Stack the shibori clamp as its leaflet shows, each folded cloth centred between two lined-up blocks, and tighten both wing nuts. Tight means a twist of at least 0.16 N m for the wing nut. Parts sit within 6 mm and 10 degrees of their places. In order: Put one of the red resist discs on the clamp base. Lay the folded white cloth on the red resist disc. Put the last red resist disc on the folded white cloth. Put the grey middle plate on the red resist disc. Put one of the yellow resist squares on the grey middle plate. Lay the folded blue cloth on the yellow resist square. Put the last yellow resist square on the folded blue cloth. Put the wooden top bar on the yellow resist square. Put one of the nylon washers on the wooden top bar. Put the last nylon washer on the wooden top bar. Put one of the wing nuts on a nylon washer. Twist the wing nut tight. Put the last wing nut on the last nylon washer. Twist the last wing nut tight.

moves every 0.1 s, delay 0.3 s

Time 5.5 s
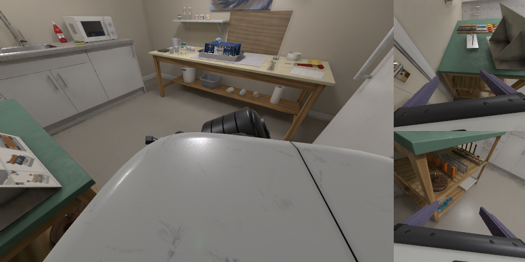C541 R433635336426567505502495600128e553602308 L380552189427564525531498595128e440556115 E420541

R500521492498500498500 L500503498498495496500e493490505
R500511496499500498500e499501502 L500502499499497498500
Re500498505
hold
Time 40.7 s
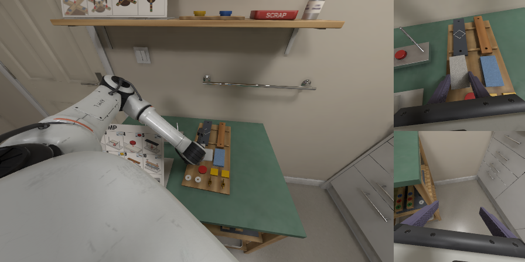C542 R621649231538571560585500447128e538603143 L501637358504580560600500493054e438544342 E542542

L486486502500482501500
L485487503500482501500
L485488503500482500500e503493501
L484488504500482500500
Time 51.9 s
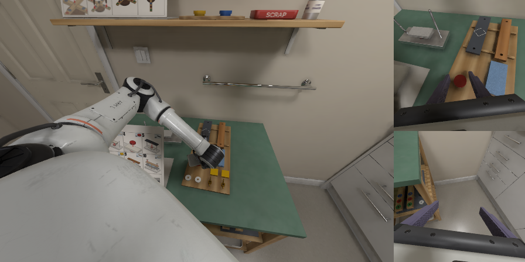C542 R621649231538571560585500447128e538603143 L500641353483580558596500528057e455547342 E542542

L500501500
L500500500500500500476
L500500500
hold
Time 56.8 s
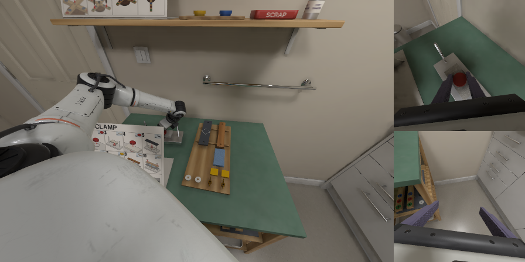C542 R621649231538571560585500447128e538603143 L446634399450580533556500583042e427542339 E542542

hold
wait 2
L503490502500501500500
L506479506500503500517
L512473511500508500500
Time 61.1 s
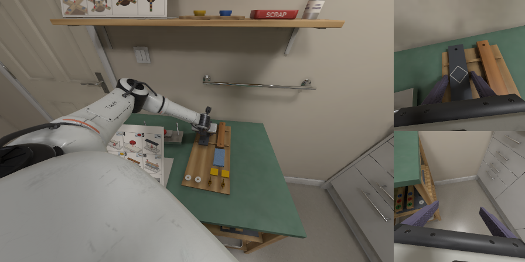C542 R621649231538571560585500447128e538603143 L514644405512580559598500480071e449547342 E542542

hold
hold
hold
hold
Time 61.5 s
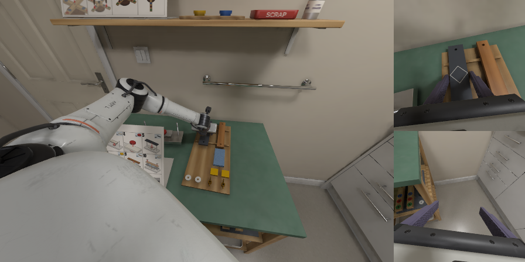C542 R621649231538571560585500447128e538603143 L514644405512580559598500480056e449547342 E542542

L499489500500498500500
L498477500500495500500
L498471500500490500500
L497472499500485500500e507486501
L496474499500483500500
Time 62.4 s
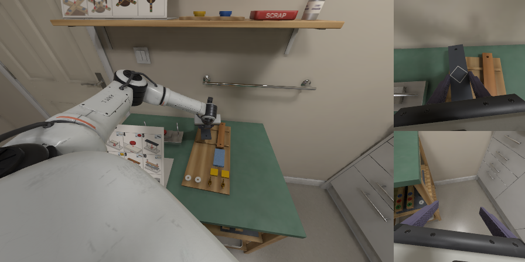C542 R621649231538571560585500447128e538603143 L512628405495580560600499508056e451540343 E542542

L485479497500482500500
L483481497500482500500
L482483497500482500500
L480486497500482501500
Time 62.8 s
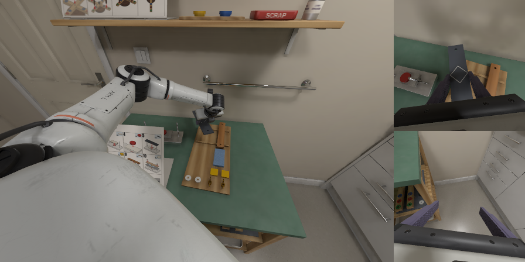C542 R621649231538571560585500447128e538603143 L506618404479580556594500535056e454537343 E542542

L478487496500482501500
L477489496501482500500
L476491496501482500500e500496500
L475493496500482500500e500495500
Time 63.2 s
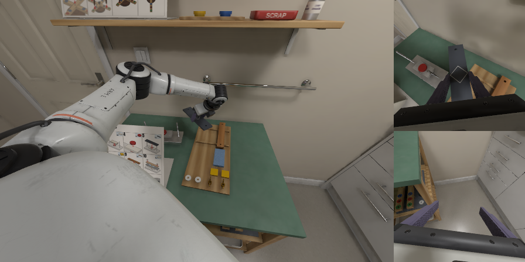C542 R621649231538571560585500447128e538603143 L497612402464580548580500560056e455535343 E542542

L475494496500482501500
L475496496500482501500
L475498495500483500500
L475498496500483500500
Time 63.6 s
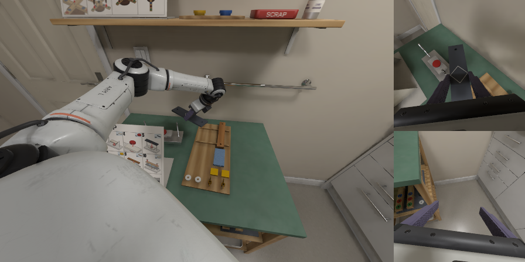C542 R621648231538571560585500447128e538603143 L486608401452580537561499580056e454533343 E542542

L475498496500482500500
L475499496500482501500
L475501496500482501500
L476503496500483501500
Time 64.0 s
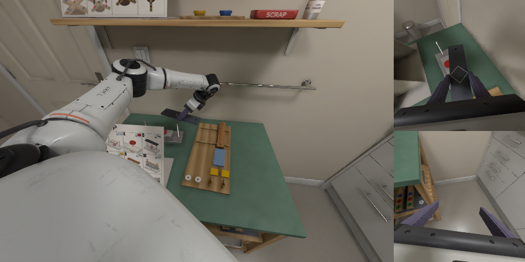C542 R621649231538571560585500447128e538603143 L475607399445580522537500593056e452535343 E542542

L478504496501486500500
L484507497501491500500
L489509498500495500500
L494506499
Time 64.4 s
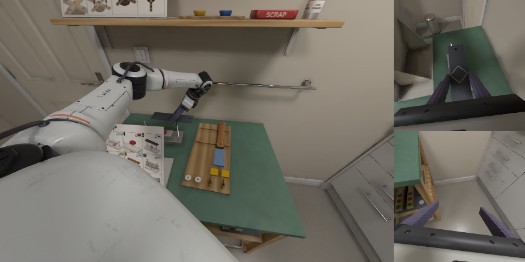C542 R621649231538571560585500447128e538603143 L465609397440580508512500599056e451536343 E542542

L498501500
hold
hold
hold
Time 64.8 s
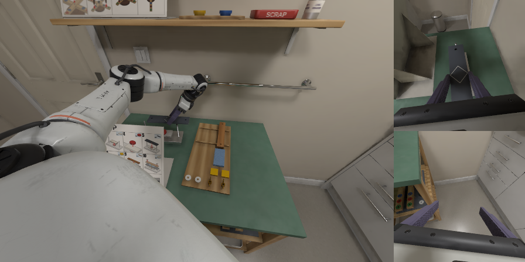C542 R621649231538571560585500447128e538603143 L461611396440580505508500600056e449538343 E542542

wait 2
L490500501
L479501502
L472502502
L474503502
L483504502
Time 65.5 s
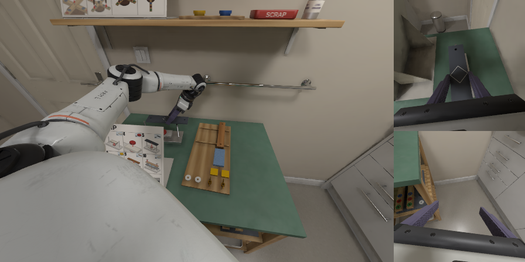C542 R621649231538571560585500447128e538603143 L457611397440580505508499600056e446538343 E542542

L491505501
L496504500
hold
hold
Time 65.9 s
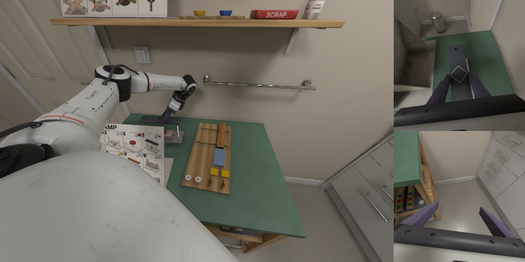C542 R621649231538571560585500447128e538603143 L449613398440580505508500600056e440538342 E542542

hold
L501499500500499500500
L501500500
L500501500
L500502500
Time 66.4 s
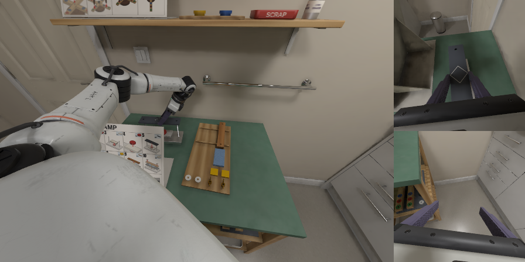C542 R621649231538571560585500447128e538603143 L449614398440580505507500600056e440538342 E542542

L500503500
L500503500
L500503500
L500503500
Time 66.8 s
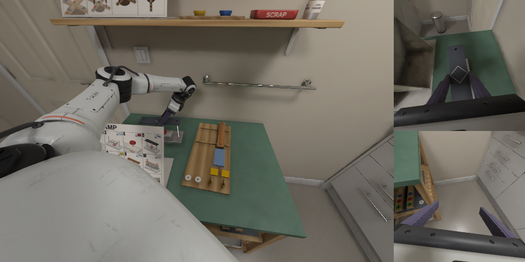C542 R621649231538571560585500447128e538603143 L449615398440580504507500600056e440539342 E542542

L500502499
hold
L500500500
hold
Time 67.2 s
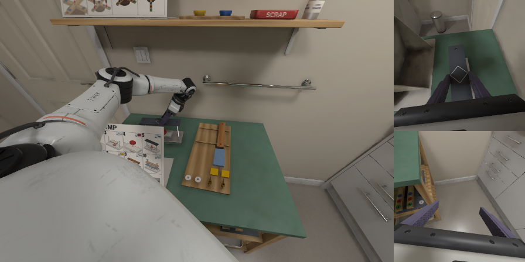C542 R621649231538571560585500447128e538603143 L449616398440580505507500600056e441539342 E542542

hold
L500507500
L500515500
L500518500
L500518500
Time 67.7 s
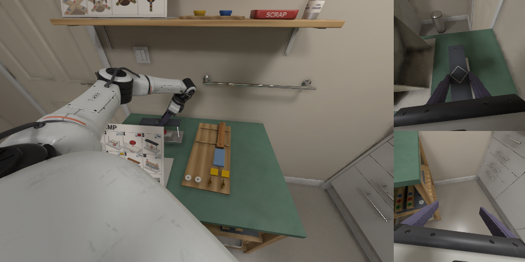C542 R621649231538571560585500447128e538603143 L449617398440580505507500600056e441540342 E542542

L501518499
L500518500
L500516500
L500514500
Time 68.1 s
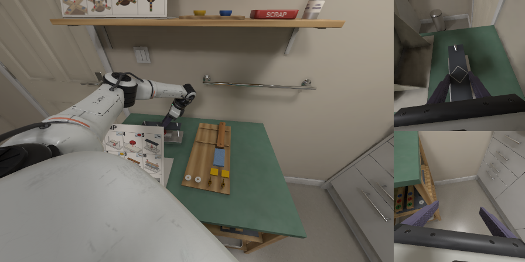C542 R621649231538571560585500447128e538603143 L449625398440580504507500600056e443544342 E542542

L501510500
L500506500
L500503500
hold
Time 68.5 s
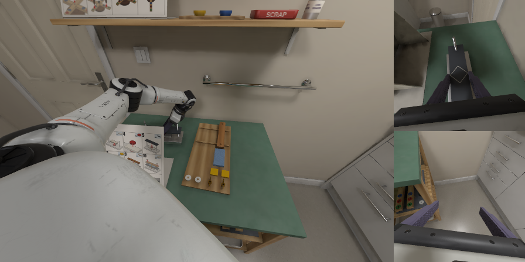C542 R621649231538571560585500447128e538603143 L449632398440580504507500600056e446547342 E542542

hold
L501500500500500500515
hold
hold
hold
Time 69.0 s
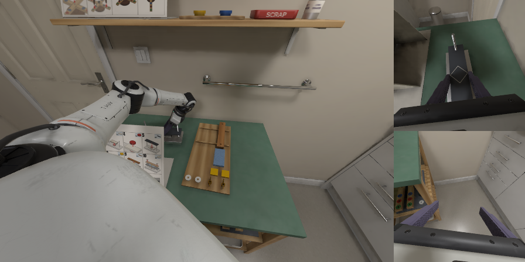C542 R621649231538571560585500447128e538603143 L449634398440580504507500600056e446548342 E542542

hold
hold
hold
hold
L500487499500502500475
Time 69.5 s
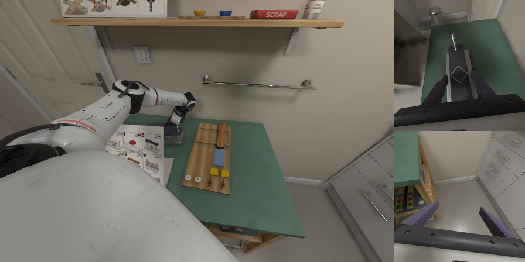C542 R621649231538571560585500447128e538603143 L449634398440580505507500600071e446548342 E542542

L502475498500504500500
L504467495500509499500
L508464492499514499500e472475497
L513465488499517499500
L519469484499518499500
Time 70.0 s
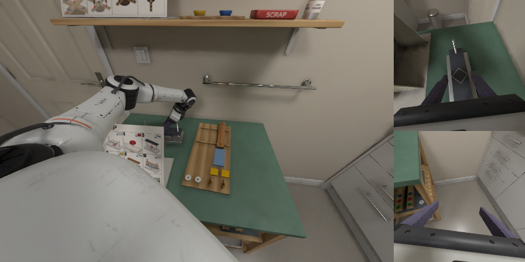C542 R621649231538571560585500447128e538603143 L450624397441580509515499599054e440542342 E542542

L524474481499518499500
L527480478499517499500
L529487476498517499500
L530492475498518499500
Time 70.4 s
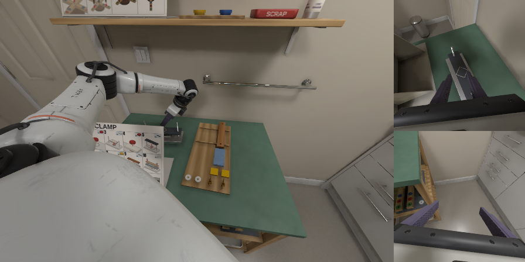C542 R621648231538571560585500447128e538603143 L458610390448582525541499591046e430534340 E542542

L531496474498518499500
L531500474498517498500e504494501
L531504474498517498500
L531506474498518499500
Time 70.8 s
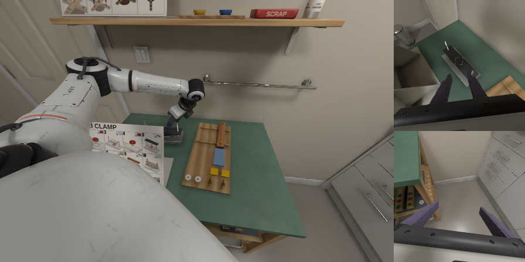C542 R621648231538571560585500447128e538603143 L471605379457583536565500576046e428532339 E542542

L531509474498518499500
L531510475498518499500
L530512475498518499500
L530514475498518499500
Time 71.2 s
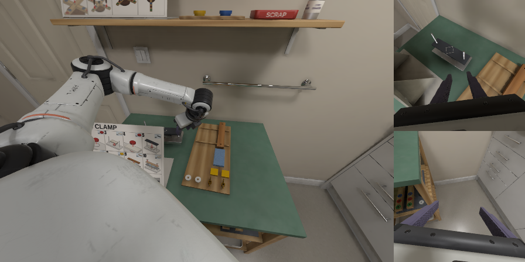C542 R621649231538571560585500447128e538603143 L485608368470584544583500556046e432532340 E542542

L530515476498518499500e519501503
L529517476498518499500
L528517477498518499500
L528519477498518500500
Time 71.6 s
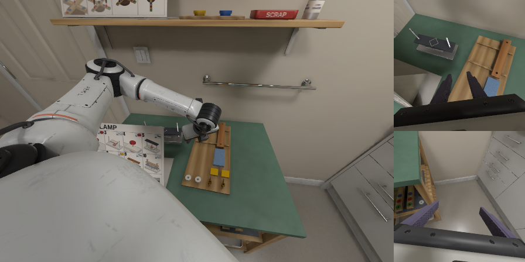C542 R621648231538571560585500447128e538603143 L498614357484586549595500531046e440533342 E542542

L527520478498518500500
L526522478498518500500
L525523479498517499500
L522523481498515499500e518508499
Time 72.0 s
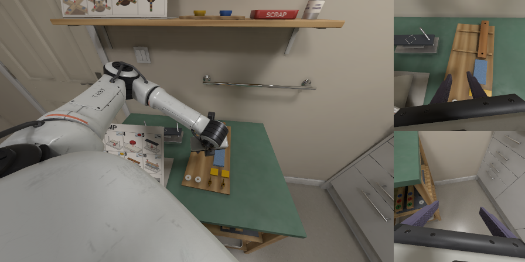C542 R621649231538571560585500447128e538603143 L511622347497587549600501504046e448537343 E542542

L516520486499511500500e515508499
L511516492499506500500e511507499
L505509496e505506499
Le500501500
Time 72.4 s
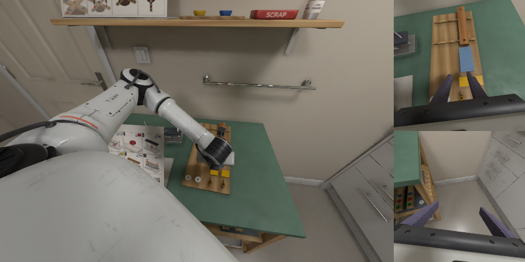C542 R621649231538571560585500447128e538603143 L520632339508588547598501482046e456541343 E542542

hold
L500500500
hold
hold
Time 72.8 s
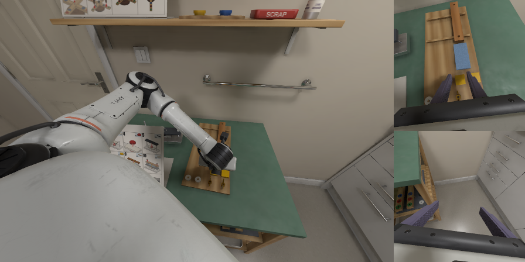C542 R621648231538571560585500447128e538603143 L521634338509588546598500480046e458542342 E542542

hold
L500508500500500500497
L500516500
L500519500
L500517499
L500513499
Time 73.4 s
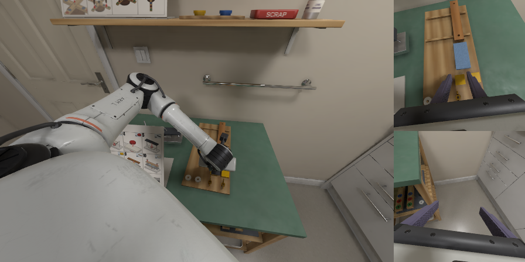C542 R621648231538571560585500447128e538603143 L521638338509588546598500481043e458544342 E542542

L500509500
L500505500
hold
L500500500
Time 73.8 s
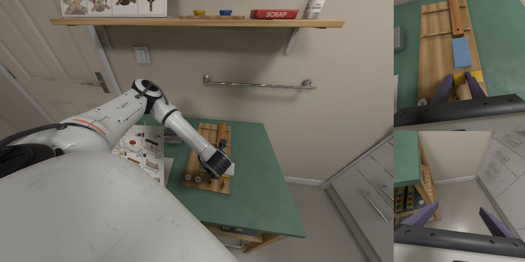C542 R621648231538571560585500447128e538603143 L521644338509588546598500481043e460548342 E542542

L500500500500500500483
hold
hold
hold
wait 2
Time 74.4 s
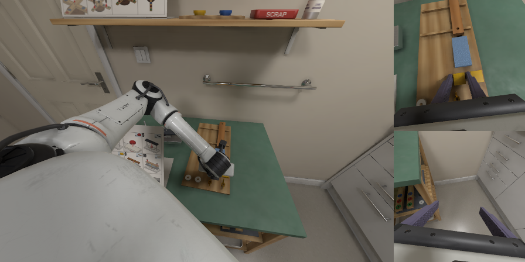C542 R621648231538571560585500447128e538603143 L521644338509588546598500481035e460548342 E542542

L499489504
L496477510500499500500e491484502
L491469519500494500500e484479503
L487466528500490500500e479480502
L483466534500489500500e474481501
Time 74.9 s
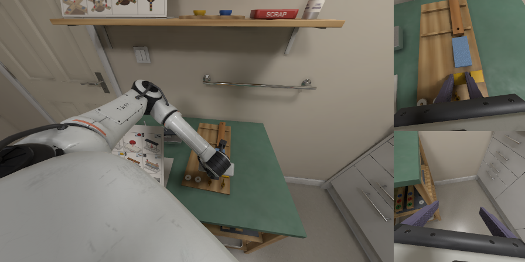C542 R621648231538571560585500447128e538603143 L521641339509588546598500481034e457545342 E542542

L479468536500488500500e472481499
L475470537500488501500
L474472537500488501500
L471475537501488500500
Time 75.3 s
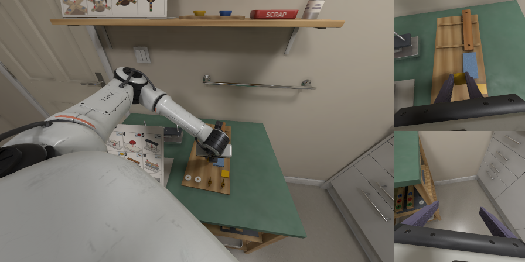C542 R621648231538571560585500447128e538603143 L515627351503588547600500495034e446536343 E542542

L468477536501488500500
L465479535500487500500
L464481534500488501500e477494493
L461484532501488501500e477494492
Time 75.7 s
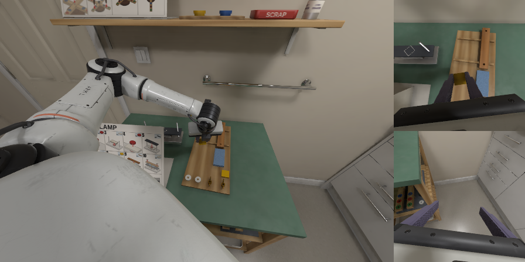C542 R621649231538571560585500447128e538603143 L502615368494588546599500513034e433533341 E542542

L459487531501488500500
L456490529500488500500
L455494527500488501500
L453500525501488501500
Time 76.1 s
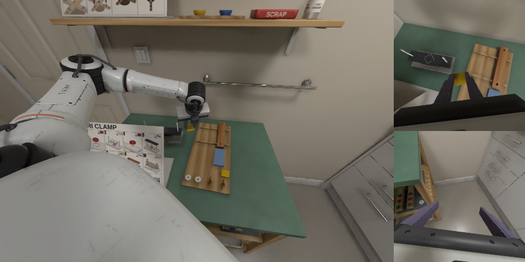C542 R621648231538571560585500447128e538603143 L486607382485588544595500531034e422531337 E542542

L452505522501488501500
L454512518500488500500
L458519514500488500500
L466527509501490500500
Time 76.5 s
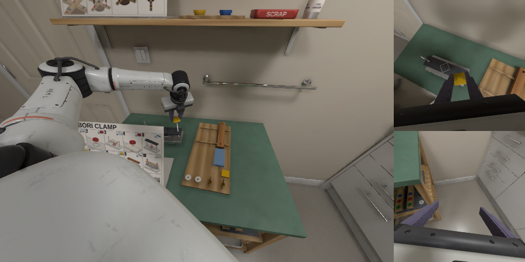C542 R621648231538571560585500447128e538603143 L465605394477588541588500548034e413533333 E542542

L476531505501491500500e501503500
L487527503500494500500
L495519501
L498511499500499500500
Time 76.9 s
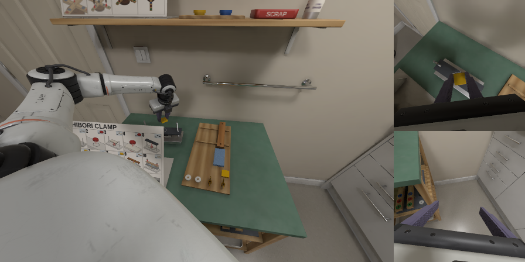C542 R621648231538571560585500447128e538603143 L448615399471588536578500562034e410536331 E542542

hold
hold
hold
hold
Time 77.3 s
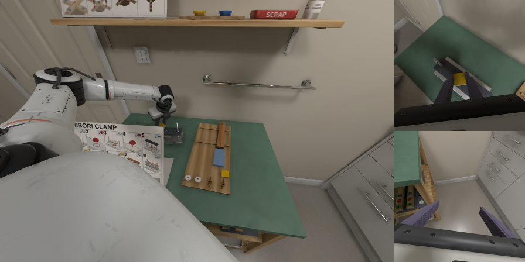C542 R621649231538571560585500447128e538603143 L446622400469588535575500566034e412537332 E542542

L500507500
L500513499
L500515499
L500512500
L500509500
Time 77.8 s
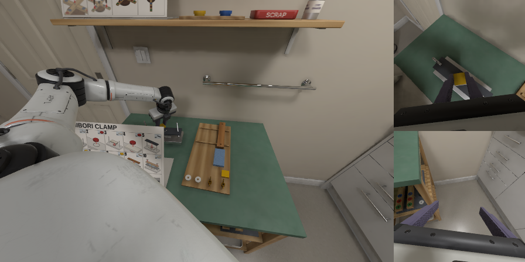C542 R621649231538571560585500447128e538603143 L446625399469588535575500566034e412537332 E542542

L500506500500499500500
L500504500
L500501500
hold
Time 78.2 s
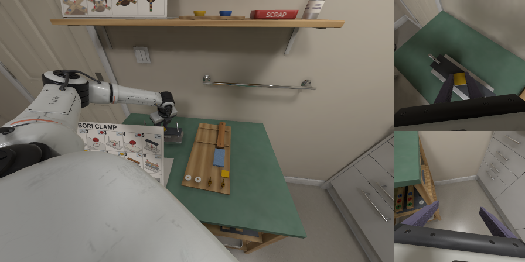C542 R621649231538571560585500447128e538603143 L446630399469588535575500566034e414538333 E542542

hold
L500500500500500500515
hold
hold
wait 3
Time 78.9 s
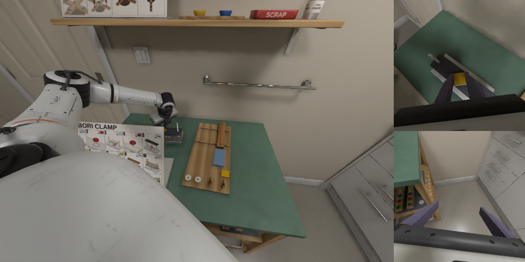C542 R621649231538571560585500447128e538603143 L446630399469588535575500566036e414538333 E542542

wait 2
L502488500500501500524
L504475501501503501500
L510465501502506502500
L519462501502509502500
